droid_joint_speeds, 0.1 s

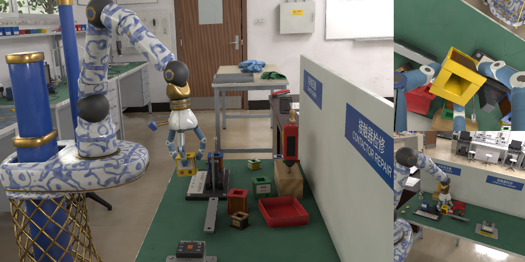R joints 47 16 17 115 -6 45 -114, 412 -219 154, 7 -4 -100, 4 100 -4, 58, tips 0 -36 146, 33 19 146, -31 18 146. Torso joints 511. Base. Camera 574 -1365 545, -11 96 -26, 99 10 -4

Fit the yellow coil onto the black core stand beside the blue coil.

[-0.36, -0.34, -0.10, 0.02, 0.15, 0.08, 1.54, 0.70, 0.000, 0.000, 0.000, 0.000, 0.000, 0.000, 0.000, 0.000, 0.000, 0.000, 0.000, 0.000, 0.00]
